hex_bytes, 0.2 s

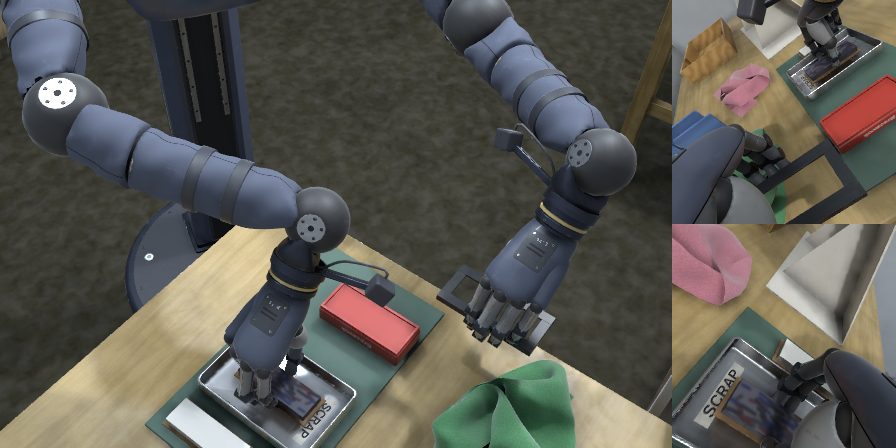R -70 833 472, 1 100 2, -61 2 -79, 31, tips 15 22 124, 23 68 126, 6 68 125, -10 42 56, -22 42 51. L 193 779 544, -8 99 7, 65 0 76, 57, tips 16 -8 124, 21 -80 126, 4 -80 125, -13 -80 122, -27 -76 109. Base. Camera 867, 0 75 66, 100 0 0

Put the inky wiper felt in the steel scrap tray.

800801843800800800D52800800800800800800800800800800800800800800800800800800800800800921800800800800800800800800800800800800800800800800800800
